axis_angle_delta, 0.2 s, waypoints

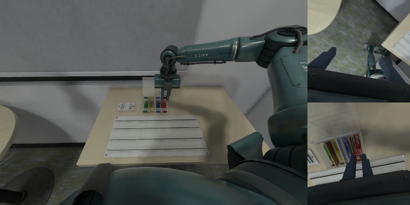R 471 -243 74, 0 2 -100, -38 -93 -2, 15. L 389 395 374, 0 0 -100, 0 -100 0, 110. Base. Head -22 44. Camera 105 -31 444, 67 -27 -69, -38 -93 0

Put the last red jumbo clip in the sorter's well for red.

right position: 0.0 0.0 -2.5; gripper: 2.8
left position: 0.0 0.0 0.0
base: 0.0 0.0 0.0
head: 0.1 0.0
